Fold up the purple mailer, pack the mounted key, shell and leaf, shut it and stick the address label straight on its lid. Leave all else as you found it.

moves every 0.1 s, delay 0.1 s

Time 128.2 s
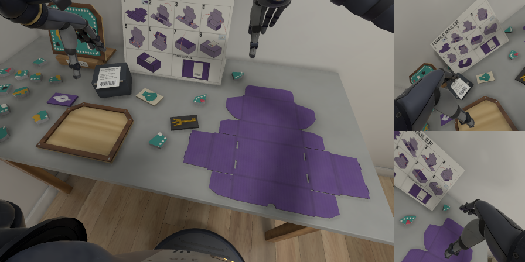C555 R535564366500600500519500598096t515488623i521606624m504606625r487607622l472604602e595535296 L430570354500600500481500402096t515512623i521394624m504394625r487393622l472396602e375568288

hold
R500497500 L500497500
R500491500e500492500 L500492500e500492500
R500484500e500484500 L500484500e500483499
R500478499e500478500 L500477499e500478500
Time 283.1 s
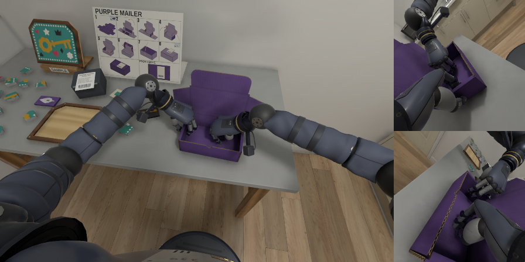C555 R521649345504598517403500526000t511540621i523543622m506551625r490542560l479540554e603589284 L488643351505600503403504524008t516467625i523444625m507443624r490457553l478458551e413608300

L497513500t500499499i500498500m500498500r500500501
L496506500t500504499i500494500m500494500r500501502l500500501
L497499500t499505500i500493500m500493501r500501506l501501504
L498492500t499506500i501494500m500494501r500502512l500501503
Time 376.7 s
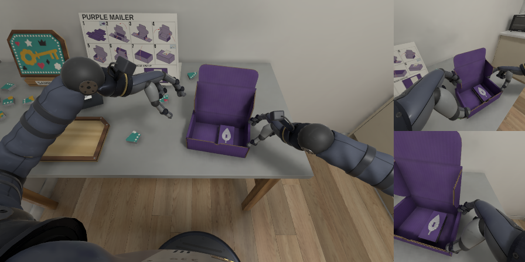C555 R546632341447584512526502597084t516498625i524597626m506597625r490540564l479539558e625586256 L484593339555583488466509407061t515490625i523415626m506412625r490460566l479461559e389600286

L538480498508498509500i500512500m500512500
L540482501509498510500t500491500i500512500m500512500
L541484501509498511500t500498500i500506500m500511500
L541485502509498511500t500497500i500505500m500505500
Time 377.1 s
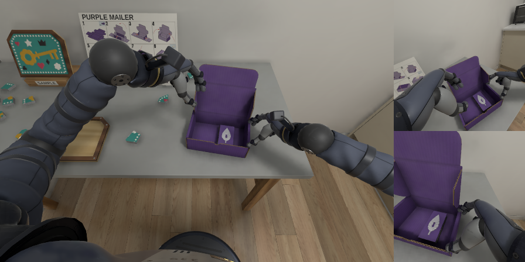C555 R546632341447584512526502597084t516498625i524597626m506597625r490540564l479539558e625586256 L503583338540591502467517407032t515476625i523430626m506429625r490460566l479461559e412595310

Rt499501500 L541485503509498510500t500499500i500502500m500501500
Rr500500499l500500499 L540485507509497510500t500492498i500505499m500502499r500500499
L537487513509496509500t500498500i500501500m500502500r500500501
L530492523508495506500
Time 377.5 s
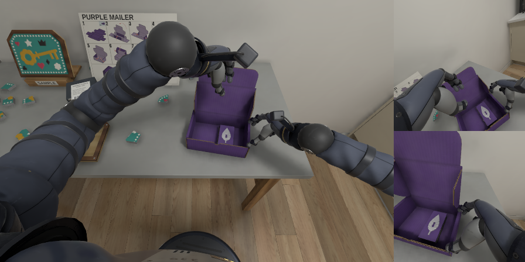C555 R546632341447584512526502597084t516498625i524597626m506597625r490540564l478539558e625586256 L518578341527595514467523408025t515472624i523434625m506431625r490460565l479461559e430588320

Rt498500500 L522496532507494503500r500500501
Rr500500501 L514500538505493501500t500501500
Rl501500501 L510502541504493499500
L508503542504493498500
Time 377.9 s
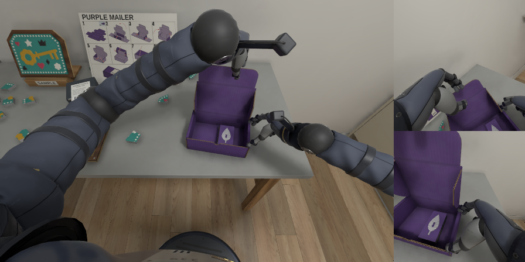C555 R546632341447584512526502597084t516498625i524597626m506597625r490540564l478539557e625586256 L527576356520595525475530408026t515474625i523433626m506432625r490460566l479461559e441581324

L507503538504493498500e505494502
L504502524e503496501
hold
hold
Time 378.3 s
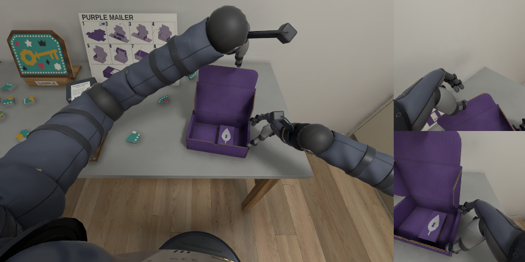C555 R546632341447584512526502597084t516497625i524596626m506597625r490540564l479539558e624586255 L529577369520593530482534408026t515474624i523433626m506432625r490460566l479461559e444580324

hold
L499510500
L500520499
L500524498499500500500
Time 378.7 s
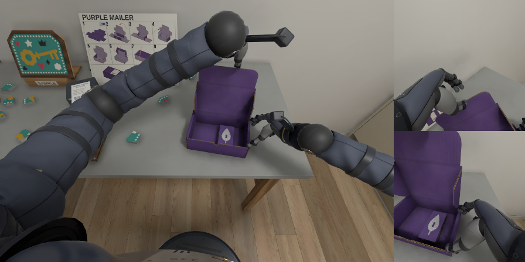C555 R546632341447584512526502597084t516498625i524597626m506597625r490540564l479539558e624586256 L529580369520593531482534408026t515474624i523433626m506432625r490460566l479461559e444581324

L499522498
L499513499
L500504500
hold
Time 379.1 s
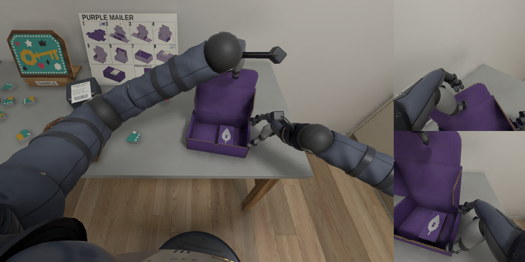C555 R546632341447584512526502597084t516498625i524597626m506597625r490540564l479539558e625586255 L529587368520593530482534407026t515474624i523433626m506433625r490460566l479461559e442586322

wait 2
Lt500496500i500505500m500504500
Lt500495500i500506500m500505500
Lt500495500i500506500m500505500
Lt500495500i500506500m500505500
Lt500496500i500506500m500505500
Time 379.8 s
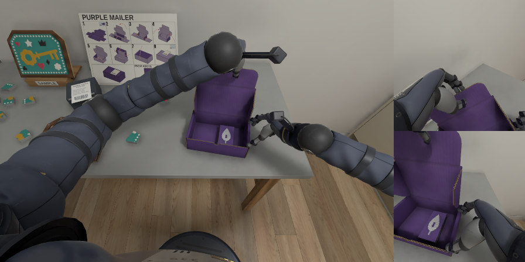C555 R546632341447584512526502597084t516498625i524597626m506597625r490540564l479539558e625586256 L529588368520593530482533407017t515470624i523438626m506437625r490460566l479461559e442586322

Lt500496500i500506500m500505500
Lt500495500i500507500m500505500
Lt500495500i500506500m500505500
Lt500495500i500505499m500505500
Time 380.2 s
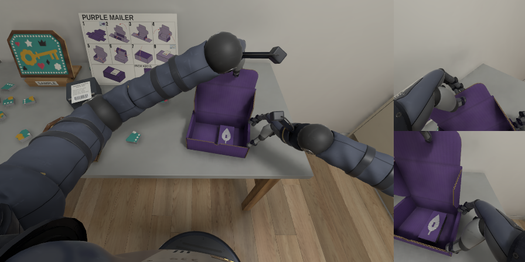C555 R546632341447584512526502597084t516498625i524597626m506597625r490540564l479539558e625586256 L529587368520593530482533407006t515465624i524445626m506443626r490460566l479461559e442586322

Lt500499499m500501499
Lt501491497i498507497m500503498r500500498
Lt501484493i497510496m500505496r500500497l500500497
Lt502479492i497512496m500508496l501500497
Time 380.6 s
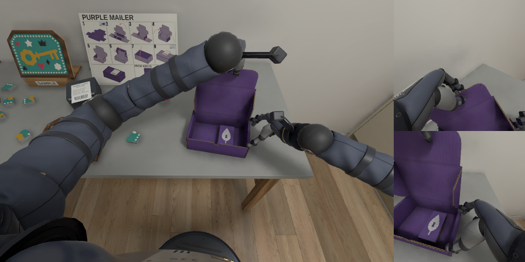C555 R546632341447584512526502597084t516498625i524597626m506597625r490540564l479539558e624586256 L529588368520593530482533407001t515463624i524448626m506447624r490460566l479461559e442586322

Lr500500497
Li497512495m499506497r500500497l501499498
Lr500500497l501499498
Lr500500497l500500498
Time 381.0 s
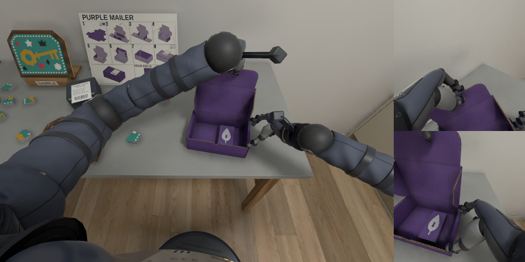C555 R546632341447584512526502597084t516498625i524597626m506597625r490540564l479539558e625586256 L529588368520593530483533407000t515462624i525449626m506448624r490460561l479460555e442586322

Lr500500497l500500498
hold
Lr500499497l500499498
L500499501
hold
Lr499499499l500499499
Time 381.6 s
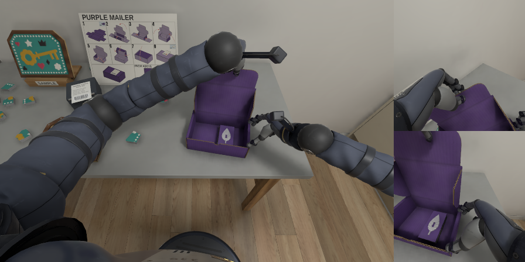C555 R546632341447584512526502597084t516498625i524597626m506597625r490540564l479539558e624586255 L529588368520593530483533407000t515462624i525449626m506448624r490459557l478459552e442586322

L500499500
hold
L499500496504500500500r500499499
L498502488511500498500
L496503481515500497500
L495504477516500497500e486513493
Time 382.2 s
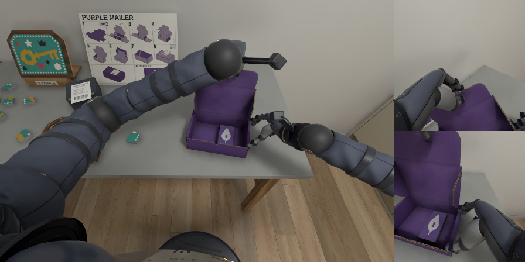C555 R546632341447584512526502597084t516497625i524597626m506597625r490540564l479539558e624586255 L529588366521591537483540410000t515462624i525448626m506448624r490458556l478458551e440588321

L495505477516500497500e486511493
L496506477516500497500
L496507478517500497500
L496509480517500497500
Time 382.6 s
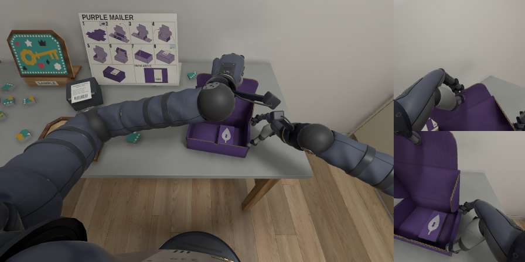C555 R546632341447584512526502597084t516498625i524597626m506597625r490540564l479539558e625586256 L527588356525578558486562423000t515461624i525448626m506448624r490458556l478458551e435593318

L496511481516500498500
L497514482514500498500
L498518486510500498500t502482493i495513495r500499500e493511491
L499522493
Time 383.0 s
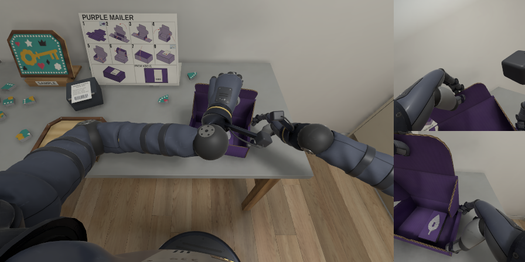C555 R546632341447584512526502597084t516498625i524597626m506597625r490540564l479539558e625586256 L525590348528561574489579440000t516461624i525447626m506447624r490458556l478458551e431600313

Rt499498499i500500499r500500502l500500501 L501524504t502484494i496515494m500509496
Rt498497499 L503524516498500502500t502488495i497518492m500511494
Rt498496499l500500501 L504523524498500502500
Rt497496499i500501500 L505518526500500501500t501485494i494515494m498510495
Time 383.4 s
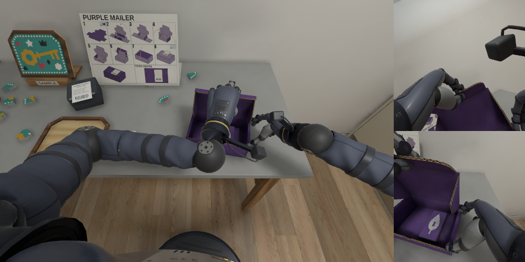C555 R547632341447584512526502597083t517498624i524597625m506597625r490540566l479539559e625586256 L526597350529557577490582443000t516461624i528449626m507447624r490457556l478458551e430603311

Rt497496499 L505516523504500500500t501480492i493510495m498507497e500498501
L504520521508500499500e500501499
Rt496496499 L503523520510500499500e501505497
L503526520511500499500e504506496
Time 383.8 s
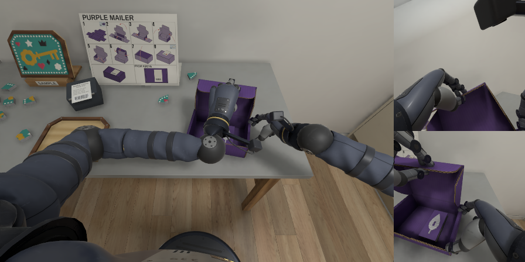C555 R546632341447584513526502597084t517498624i524597625m506597625r490540566l479539559e624586256 L527601358530550582492586450001t515463624i525449625m506446624r490457556l478458551e430602311

Rt495495499 L502523516508500500500
Rt495496500 L500516508502500500500
L498506499495500501500
Rt494497499i499500500 L497496491488500503500
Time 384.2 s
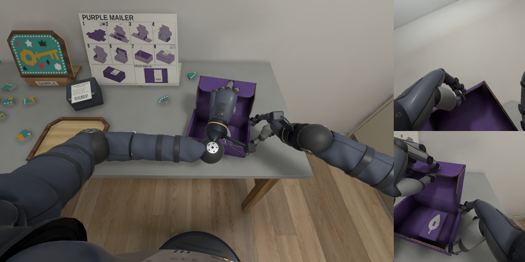C555 R546632341447584513526502596086t517496624i524597625m506597625r490540566l479539559e624586256 L528606363531536588494593464001t515462624i525447626m506445624r490457556l478458551e431604310

Rt494497499 L496489486483500504500t503481493i495513495
L496487485481500504500
Rt494498499 L496486487481500504500
L497485489481500504500e505489510
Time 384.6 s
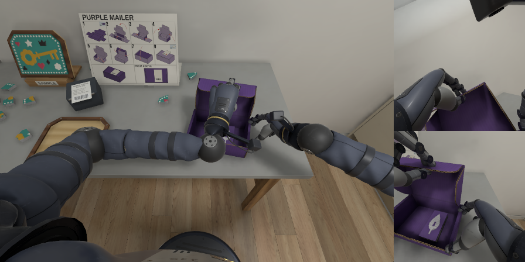C555 R546632341447584512526502596086t516496625i523597625m506597625r490540566l479539559e625586256 L527600357529553580491584447000t515462624i524447626m506445624r490457556l478458551e430603311

L498488492485500504500
hold
Rt493499498i501500500
L499501500
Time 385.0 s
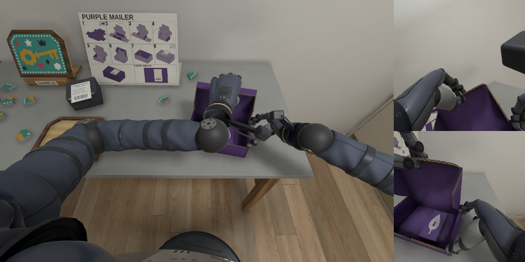C555 R546632341447584512526502596087t516495625i523597625m506597625r490540566l479539559e624586256 L526595353527568568487572432000t515462624i523448626m506447624r490457556l478458551e431599314

Rt493499499
L499501501t502490497i499506498m500504498
Rt493500500i499500500 Lt499500500i500501500m500501500
Lt500502500i500499500m500498500
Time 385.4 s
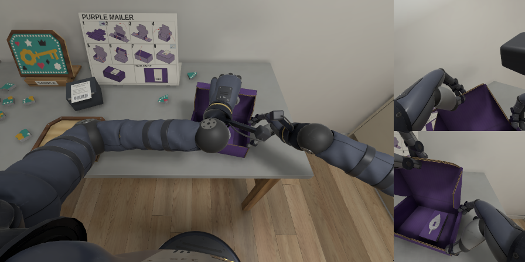C555 R546632341447584512526502596087t515495624i524597625m506597625r490540566l479539559e624586256 L526595353527569568487572432000t515462624i524448626m506447624r490457556l478458551e431599314

Lt500503500i500497500m500497500
Rt493500499 Lt500503500i500496500m500496500
Lt500507500i500489500m500492501r500501502l500501501
Rm500501500 Lt500507500i499487499m500490501r500502504l500502504
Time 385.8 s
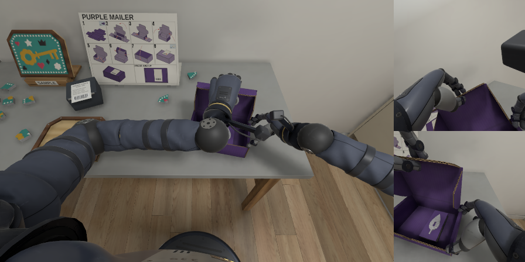C555 R546632341447584512526503596087t515495624i524597625m506597625r490540566l479539559e625586256 L526596353526569568487572432006t515465624i524445626m506444624r490457556l478458551e431599314

Rt494501500 Lt500506500i500491499r500501503l500501503
Lr500501506l501501505
Ll501501504
L499493493496501501500t500507500i500494500m500493500r500501505l501501504
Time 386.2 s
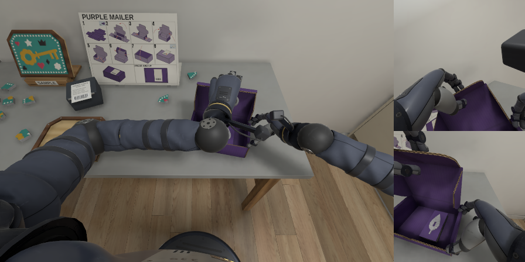C555 R546632341447584512526503596087t515495624i524597625m506597625r490540566l479539559e625586256 L526596353526569568487572432023t515472624i523434625m506434625r490459560l478460555e431599314

L497481480489502502500t500515500i500485500m500485500r500500502l500500502
R508495501500500500500t494493498i500509499m500508500 L498472483483501504500t500515500i500485500m500485500r500500502l500500502
R520480503500501500500t494491497i500510498m500509500 L501470501478500507500r500500501l500500501e523475517
R526476506500498502500t498491498i500507499 L504475514477500507500e524472517
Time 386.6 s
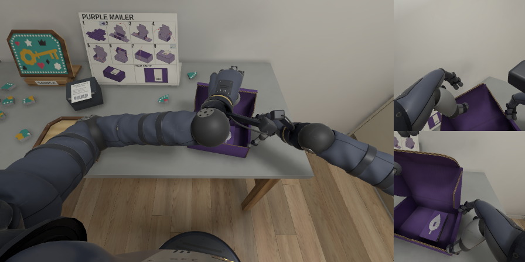C555 R547631341447584512526503596090t512495624i523600625m506599625r490540566l479539559e625585255 L525589347525579556484561422048t515484624i524421625m506422625r490459565l479461559e435596316

R524486507500490505500t504497500 L505483517479500506500e522477513
R521494507500484508500t506500501i500501500 L504490518480500506500e517476512
R518496508500483509500 L504497520481500506500e512473511
R515498509500483508500e498502503 L505503522482499505500e507472510
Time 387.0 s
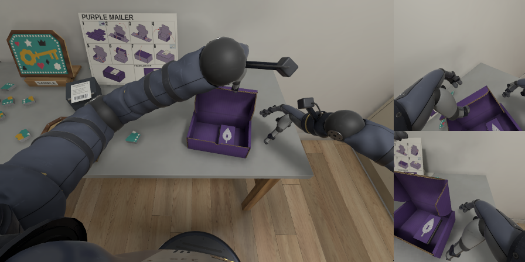C555 R557624343440580504513505599096t513487622i524606624m506606625r490540566l479539559e630575252 L526581353516595527479530407055t515488624i524418625m506418625r490459566l479461560e444585323

R511500509500483508500e492518506 L506507524482499505500e507472509
R509502509499480510500e486526513 L506509528479500506500e511469508
R509502511500477511500 L506509529478500506500e516467507
R506504513500475512500 L503506519486500504500e512478504
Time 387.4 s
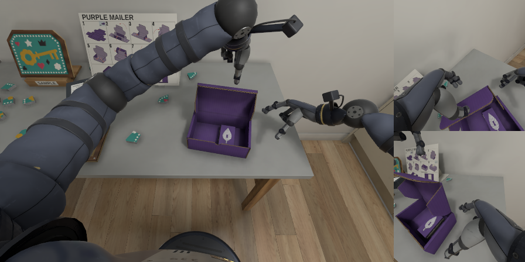C555 R563624347431571486486506599096t515488623i523605625m506606625r490540566l479539559e627581255 L529584363507600498479499402056t515488624i524418625m506418625r490459566l479461560e448572327

R499508514500477512500
R483516514501484508500 L499501500500500500500
R468525513501491504500
R461530510500496501500
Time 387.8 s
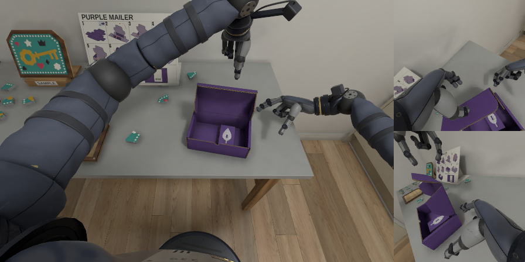C555 R561627352428560464455500589096t515488623i523605625m506606625r490540566l479539559e613589270 L529586367503599485479486403056t515488624i524418625m506418625r490459566l479461560e451566327

R463528507 L500500500
R477517504
hold
hold
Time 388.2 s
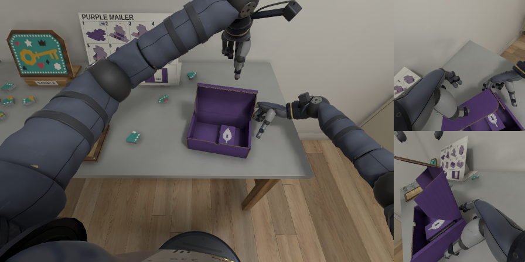C555 R547638355429559461451500587096t515488623i523605625m506606625r490540566l479539559e603595277 L529586367504599485479486403056t515488624i524418625m506418625r490459566l479461560e451566327

hold
hold
R500500497 L500511497500498500500e496501500
R500500494500499500500 L500520494e492503500
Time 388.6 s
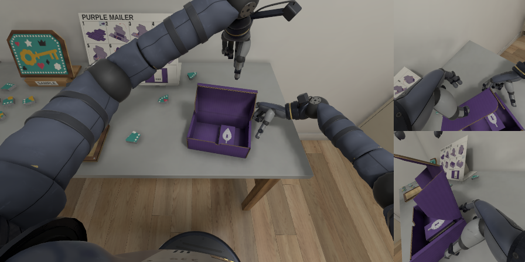C555 R547638355429559461452500588096t515488623i523605625m506606625r490540566l479539559e603596277 L529586367504599485479486403056t515488624i524418625m506418625r490459566l479461560e451566328

R500500493500498500500 L500518493500499500500e493504500
R500500493 L499511493
R500499496500499500500 L499506492
L498504491
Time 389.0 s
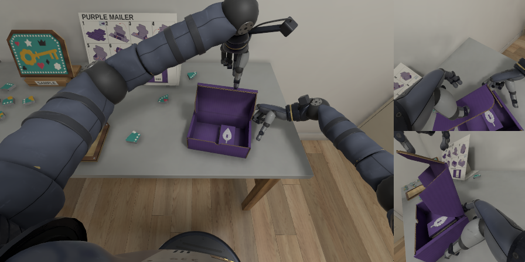C555 R547638352430559460450500587096t515488623i523605625m506606625r490540566l479539559e605596275 L529593364504599485481486403056t515488624i524418625m506418625r490459566l479461560e448568327

L498503491
L498503492
R500500500 L498502494
L499501498t500501500
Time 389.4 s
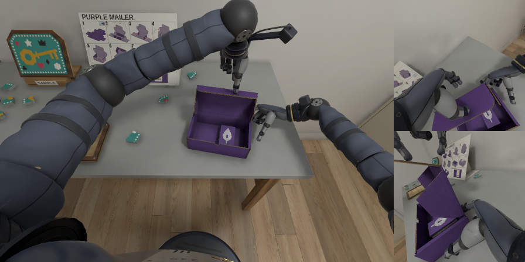C555 R547638352430559459450500586096t515488623i523605625m506606625r490540566l479539559e605596275 L529594360504599485481486403055t515488624i524418625m506418625r490459566l479461560e447570327

Lt500501500
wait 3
L500500499t500501500
hold
hold
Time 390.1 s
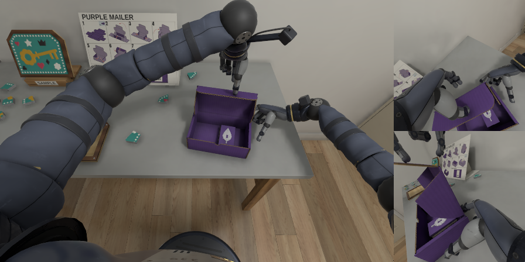C555 R547638352430559459450500586096t515488623i523605625m506606625r490540566l479539559e605596275 L528594360504599485481486403056t515489624i524418625m506418625r490459566l479461560e447570327

hold
L499505491
L497510483
L496512480
L496511480
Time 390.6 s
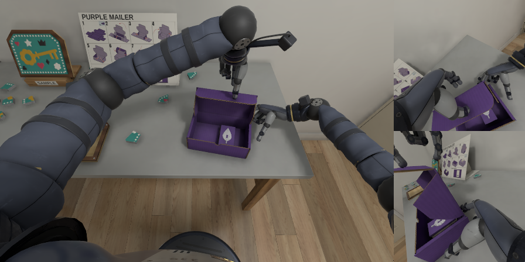C555 R547638352430559459450500586096t515488623i523605625m506606625r490540566l479539559e605596275 L528597356504599485481486403056t515489624i524418625m506418625r490459566l479461560e445572327

L496513481
L496514482501500499500
L496516482502500499500
L497517483503500500500
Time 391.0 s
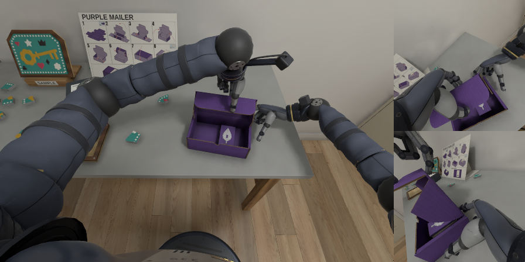C555 R547638352430559459450500586096t515488623i523605625m506606625r490540566l479539559e605596275 L526602348505599486481487403057t515489624i524417625m506417625r490459566l479461560e442577325

L497517486508500499500e491509496
L497516488513500498500i500501500e489508496
L498516489516500497500t500495500i500502500m500502500
L498516491516500497500t500489500i500505500m500504500r500500498l500500498
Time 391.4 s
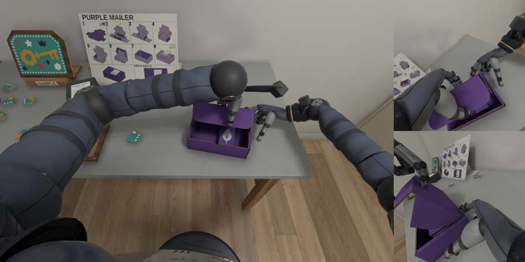C555 R547638352430559459450500586096t515488623i523605625m506606625r490540566l479539559e605596275 L525609342507600498481500402060t515492624i524417625m506417625r490459566l479461560e439582324

L499519494516500497500t500491500i500504500r500500497
L500522499514500497500t500492500i500504500l501500497
L501522506t501493499i500504500m500504499r500500497
L501520511500500500500r500500497l501499498
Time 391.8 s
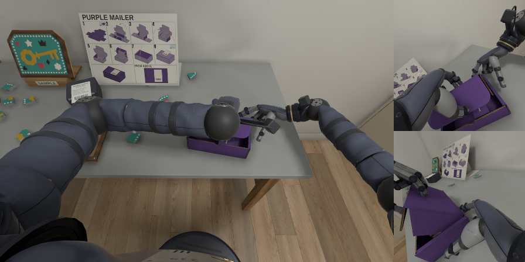C555 R547638352430559459450500586096t515488623i523605625m506606625r490540566l479539559e605596275 L525616340511597522481524405053t514487624i524420625m506419625r490459563l479461558e436587321

L501514510t501495500i500502500l500500498
Ri501500500 Lt500496500m500500501r499499499l500499498
Lt500497500i500499500m500498501
Lt500497500r500500502l500500501
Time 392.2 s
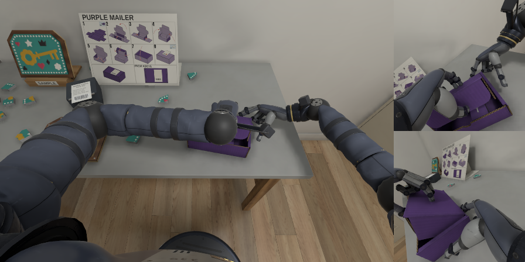C555 R547638352430559460450500587096t515488623i523606624m506606625r490540566l479539559e605596275 L525621343512597522481524405050t515488624i524422625m506422624r490459559l479460555e435589320

Lt500498500i500498500r500500503
Li500499500l500500502
Ri502499500 Lt500498500r500500503
Lt501500500i500497500m500498500r500500504l500500502
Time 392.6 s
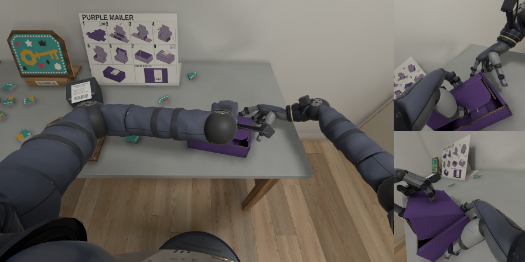C555 R547638352430559460450500587096t515488623i523606624m506606625r490540566l479539559e605596275 L525621343512597522481524405053t515489624i524421625m506420625r490459560l478460556e435589320

hold
Lt500499500r500500505l500500502
Lt500497500r500500505
Lt500496500r500500506
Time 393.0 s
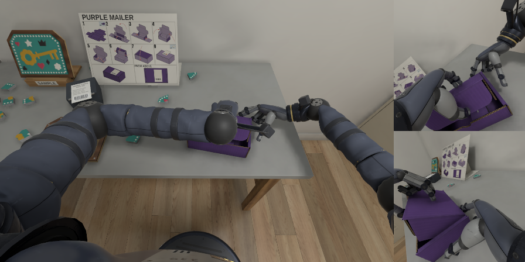C555 R547638352430559460450500587096t515488623i524605624m506606625r490540566l479539559e605596275 L525622343511597522481523405059t515492624i524418625m506418625r490459564l478460558e435589320

L500504500501500500500t500495500r500501505
L499509497503500500500t500494500l501501501e498502499
L498514495508500499500
L498515494513500497500t500493500
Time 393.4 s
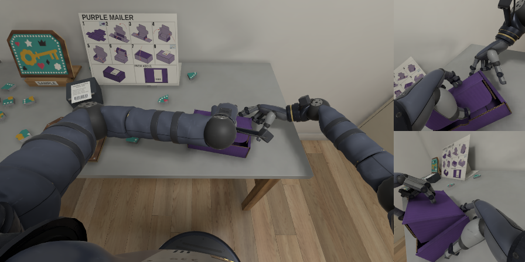C555 R547638352430559460450500587096t515488623i524605624m506606625r490540566l479539559e605596275 L525625341512596527481529406059t515492624i524418625m506418625r490460569l479461559e434591319

L498512494513500497500
Lt500493499
Ri501502499 L500500500498500500500t500492499r499501500
L500497499490500502500r499501499
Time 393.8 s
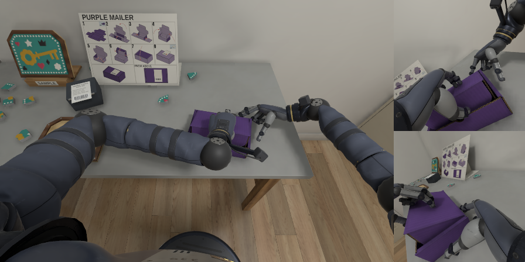C555 R547638352430559460450500587096t515488623i524604625m506606625r490540566l479539559e605596275 L525628340514592537482539410058t515490624i524418625m506418625r490460570l479461560e434594317

L499496498485500503500t500493500
Ri501503498 L499498497484500503500r500501498e502492505
L499500498483500503500
Ri500504498 L500503499483500504500m500506500r501500498
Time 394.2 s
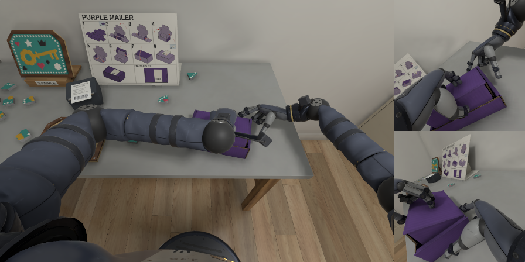C555 R547638352430559459450500586096t515488623i524604625m506606625r490540566l479539559e605596275 L524626338510598516480518404056t515486624i524417625m507413625r489461569l479461559e434591319

Ri500505497 L500507500483500504500m500507500
Ri500506497 L500511500483500503500t500499500m500508500
Ri500505498 L500512499486500502500r500499499
Ri500502499 L500510499t500501500m499507499
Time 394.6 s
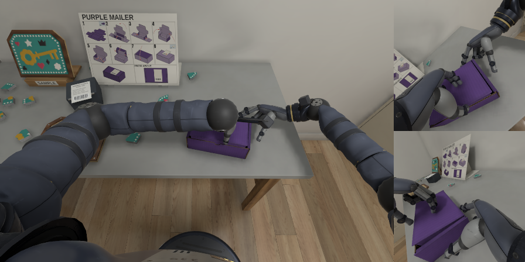C555 R547638352430559459450500586096t515488623i524605624m506606625r490540566l479539559e605596275 L524629337505600492480493402052t515485624i524417625m507418625r490461567l479461559e435590319

Ri500501500 L500506500498500501500t500503500
Lt500504500m499501500
hold
Lm500497500
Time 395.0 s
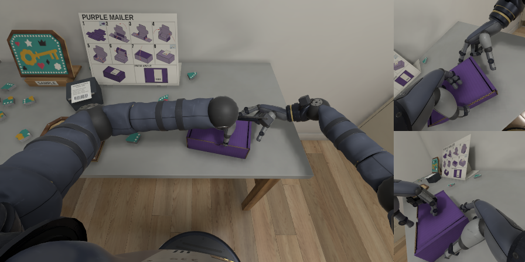C555 R547638352430559459450500586096t515488623i524606624m506606625r490540566l479539559e605596275 L524630337505599489480490403053t515487624i524417625m506422625r490460566l479461559e436591319

Lm501496500
Lm501495501
Li500501500m501496501
R510493500500501500500t500505501i500492501m500495500 L499491499t500491500i500509500m500508501
R528481501500502500500e515487495 L499469498500501500500t500487500i500513500m500511501e500484508
R541472499500502500500i500493501m500495500e520482492 L494456502506501499500i500512500m500511500
